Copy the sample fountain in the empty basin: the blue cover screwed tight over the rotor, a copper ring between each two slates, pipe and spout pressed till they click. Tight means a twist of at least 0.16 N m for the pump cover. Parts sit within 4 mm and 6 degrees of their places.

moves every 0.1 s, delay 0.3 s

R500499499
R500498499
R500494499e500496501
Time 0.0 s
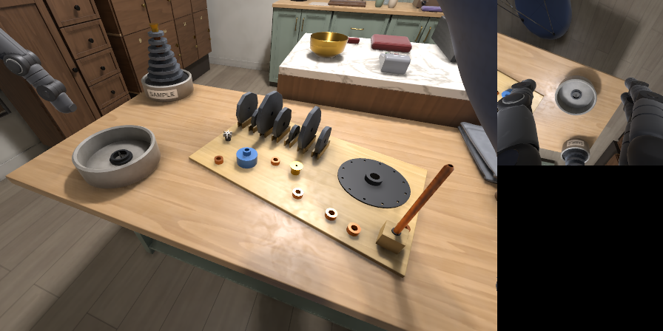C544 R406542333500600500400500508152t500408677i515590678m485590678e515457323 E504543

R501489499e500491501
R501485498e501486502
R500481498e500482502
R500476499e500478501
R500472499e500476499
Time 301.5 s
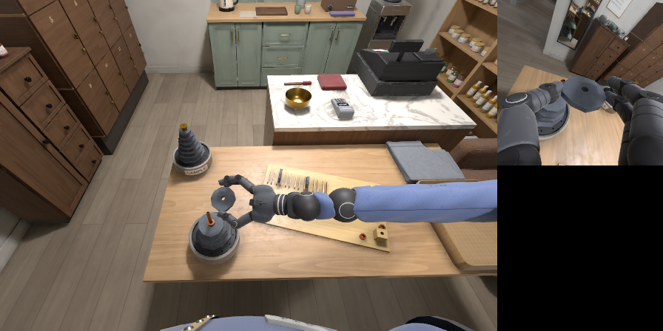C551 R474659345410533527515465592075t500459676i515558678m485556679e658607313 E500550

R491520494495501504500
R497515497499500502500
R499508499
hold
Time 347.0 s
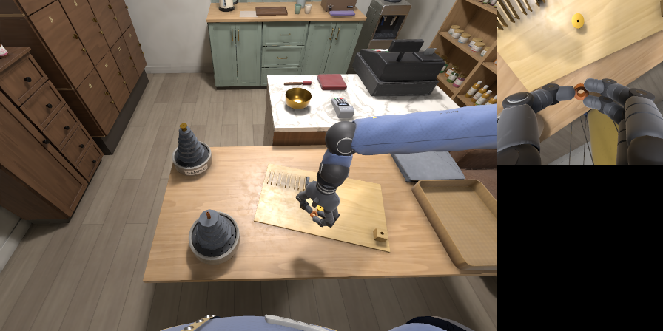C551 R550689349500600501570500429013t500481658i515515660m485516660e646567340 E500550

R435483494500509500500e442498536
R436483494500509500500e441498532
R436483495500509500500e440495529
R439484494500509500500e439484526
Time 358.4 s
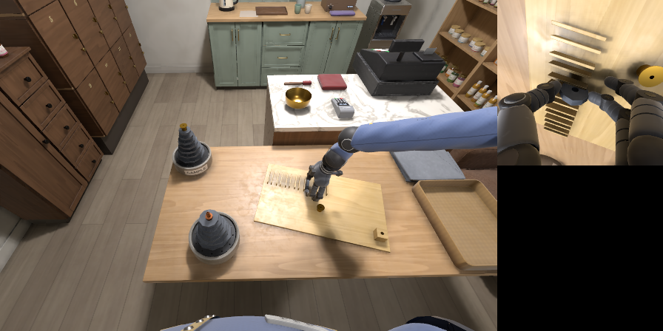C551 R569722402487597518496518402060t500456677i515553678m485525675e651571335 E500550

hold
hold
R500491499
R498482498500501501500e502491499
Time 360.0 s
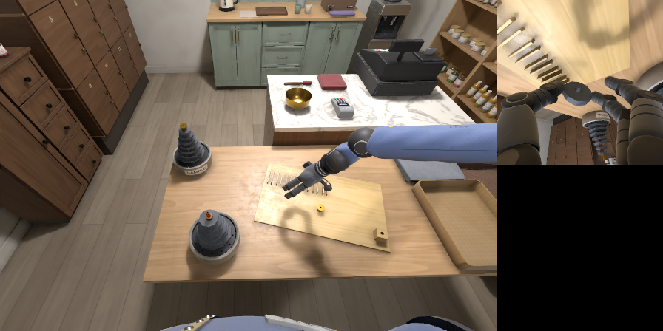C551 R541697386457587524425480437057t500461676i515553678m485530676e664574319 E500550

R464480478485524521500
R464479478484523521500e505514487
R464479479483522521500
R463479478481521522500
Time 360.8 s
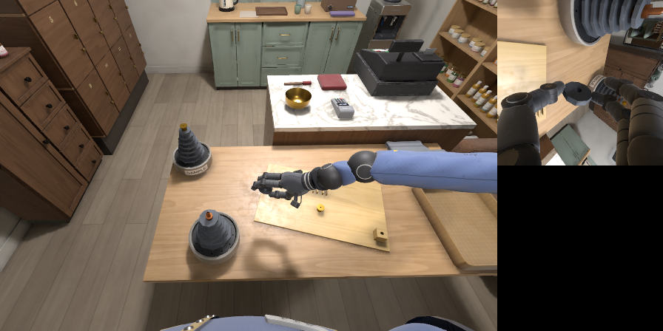C551 R510680369429565528437424515057t500461676i515553678m485530676e668588309 E500550

R463479478477515522500
R464480479476514521500
R464480478476513522500
R463480478476512522500e490527497
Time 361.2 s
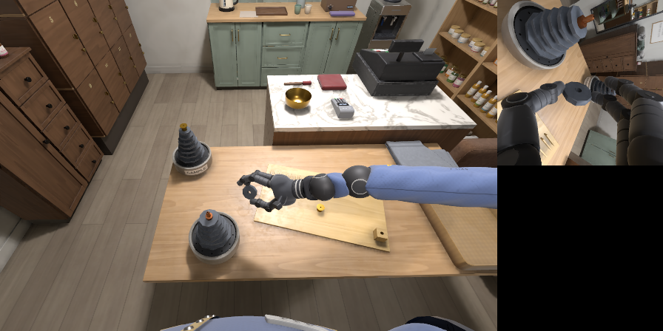C551 R495671361418550528470421553057t500461676i515553678m485530676e666596308 E500550

R463481477474510522500
R464481478474509521500
R466484480475507520500
R470490482478506518500
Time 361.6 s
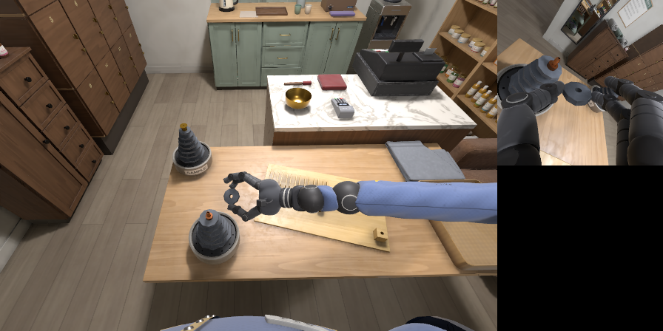C551 R478662351409532528507447584057t500461676i515553678m485530676e661607308 E500550

R478504486484504513500e487526495
R485516490490502509500e489521495
R492519495495501505500e494514494
R496515497e497509494
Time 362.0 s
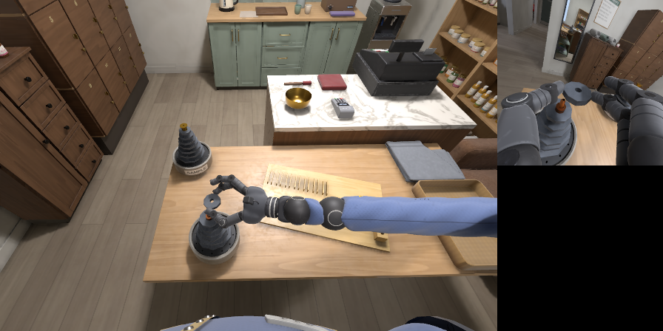C551 R468659345406520528522475594057t500461676i515553678m485530676e654620307 E500550

R499508498
hold
hold
hold
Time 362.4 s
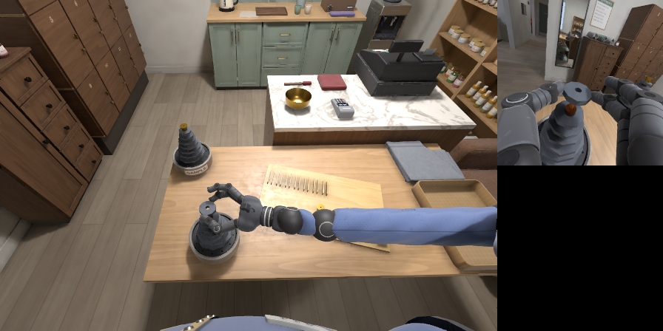C551 R466666344405517528524480595057t500461676i515553678m485530676e652625306 E500550

R498500499
R498502499
R497503498
R497504498
R498504498
R499504498
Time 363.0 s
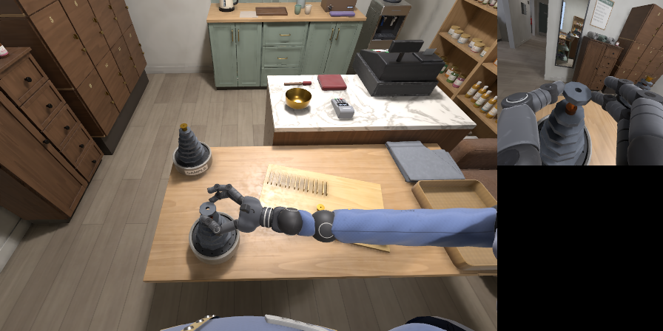C551 R466667344405517528524480595057t500461676i515553678m485530676e651626306 E500550

R499504499
R499504499
R499504499
R499504499
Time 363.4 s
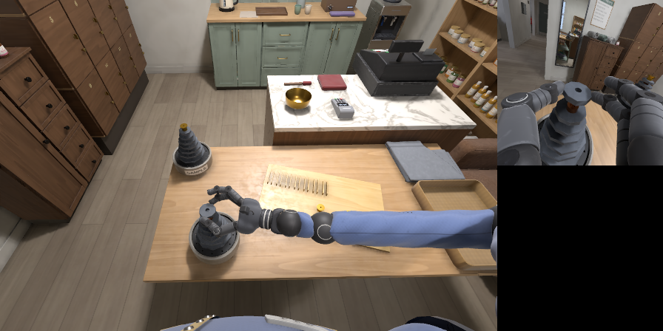C551 R465669344405517528524480595057t500461676i515553678m485530676e651627305 E500550

R498504499
R498504499
R499503499
R499501499
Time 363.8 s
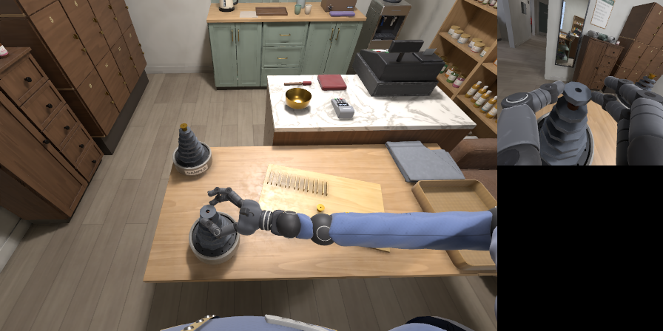C551 R465671344405517528524480595057t500461676i515553678m485530676e651628305 E500550

hold
hold
R499502498
R499505498
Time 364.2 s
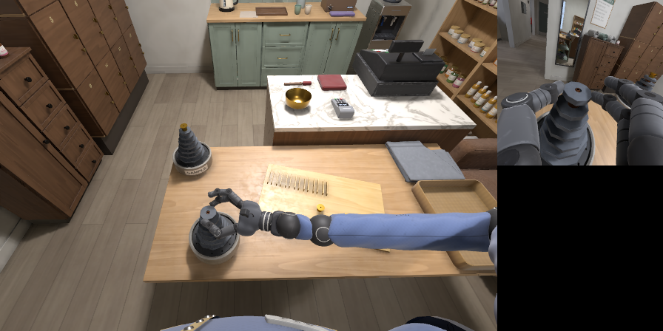C551 R465672344405517528524480595057t500461676i515553678m485530676e650629305 E500550

R499506499
R499505499
hold
hold
hold
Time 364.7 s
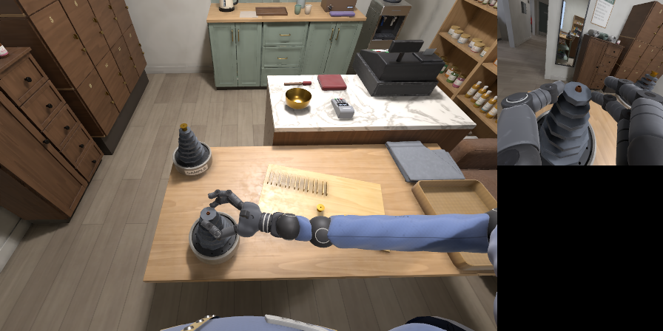C551 R465675344405517528524480595057t500461676i515553678m485530676e650630304 E500550

Rt500494502i500502501m500492499
Rt500485504i500511502m500508505
Rt500468505i500521502m500528507
Rt500459501i500532499m500550504
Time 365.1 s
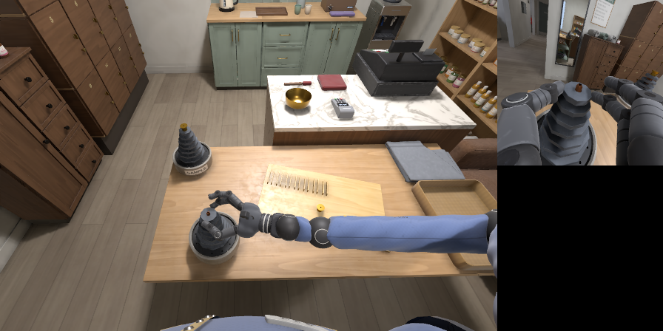C551 R465675344405517528524480595059t500461676i515553679m485530676e650630304 E500550

Rt500463497i500523499m500548499
Rt500479496i500517497
Rt500488497m500518496
Rt500494498
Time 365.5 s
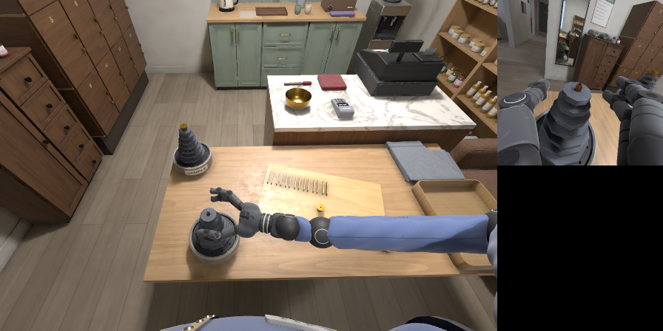C551 R465675344405517528524480595137t500419680i515583680m485573682e650630304 E500550

hold
R499495499t500509500i500492500m500493499
R499487499t500513500i500488500m500488499
R503481500501499498500i500488500m500490499e508484506
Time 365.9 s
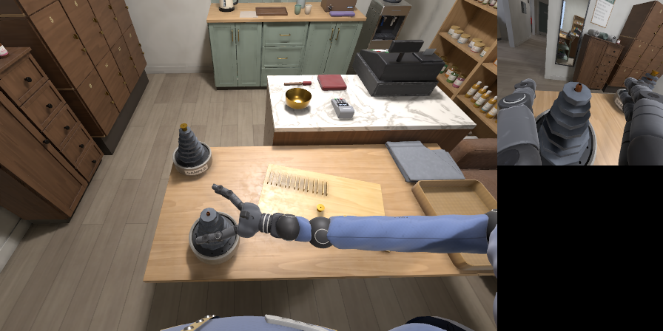C551 R465675344405517528524480595152t500407677i515590678m485590679e650630304 E500550

R510478502503499495500t500509499i500489499m500490499
R520485506505498490500t500507500i500489500m500489500
R529499508506497486500t500507500i500489500m500488500
R535509511507496484500t500506500i500488500m500488500e523462500
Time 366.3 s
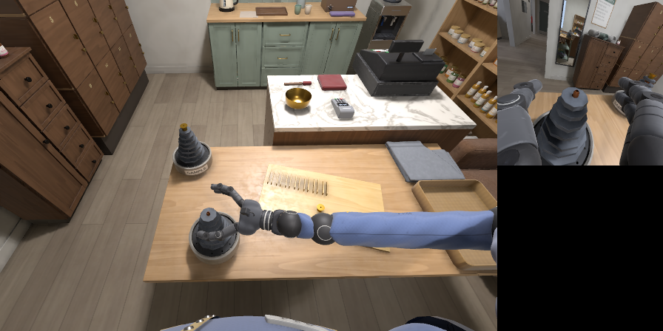C551 R467668344406520528523477595133t500421677i515575678m485577678e653624306 E500550

R537512511508496484500t500507500i500488500m500488500e522462499
R537513512508495483500t500507500i500488500m500488500
R537513511508494483500t500508500i500488500m500488500
R536513511507494483500t500509500i500488500m500488500
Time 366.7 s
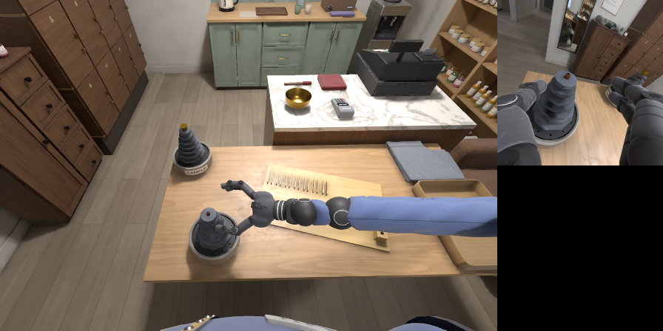C551 R481671348411536526513464592110t500430677i515561678m485562678e661610306 E500550

R536513511506493483500t500509500i500488500m500488500
R536513511506492483500t500510500i500488500m500488500e510470503
R536513511506492483500t500510500i500488500m500488500e508471504
R536513511506492483500t500509500i500489500m500488500
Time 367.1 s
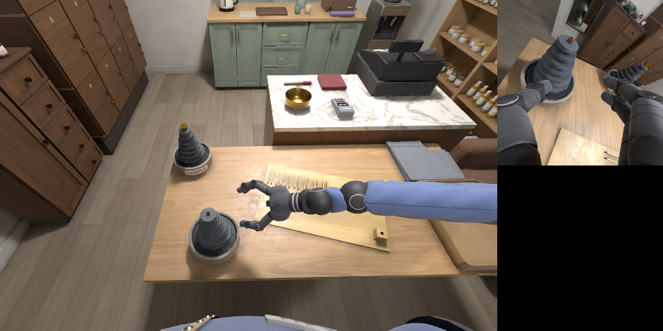C551 R498678353419554524495453588085t500440677i515547678m485548678e667598305 E500550

R536513511505491483500t500511500i500495500m500495500
R536513511505491483500t500512500i500496500m500495500
R536513512504490483500t500512500
R536514511503490483500t500501500m500499500e498481511
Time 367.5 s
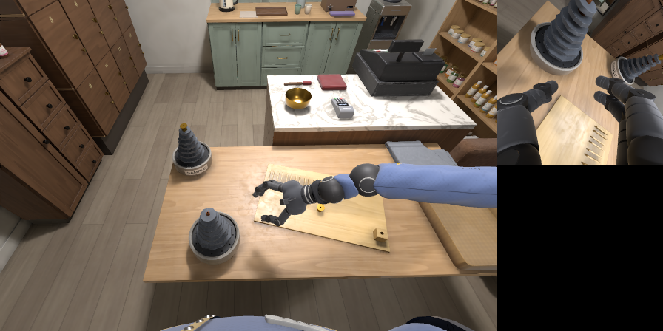C551 R516685358432571520470449581059t500453677i515535678m485535678e670588305 E500550

R535514511503490483500t500504499i500495499m500495499e496482513
R535514511503489483500t500504500i500499500m500499500e496485512
R535514510502488484500t500506499i500497500m500497500e495488512
R535514511502488484500t500511498i500494499m500494499e494489513
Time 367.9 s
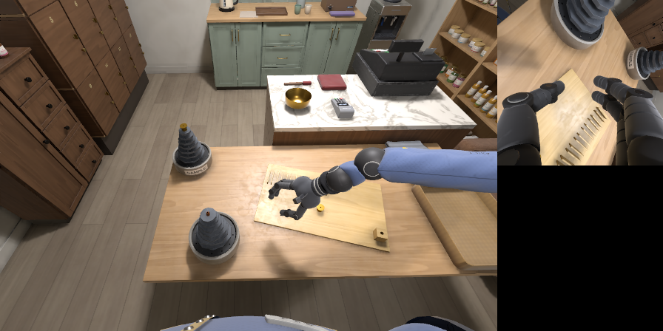C551 R530691363446582516451453574051t500459677i515532678m485533678e670581308 E500550

R535513511501488484500t500502500i500501500m500501500e492490515
R535514511501488484500i500503500e490489517
R535514512500488484500
R535514511499488484500
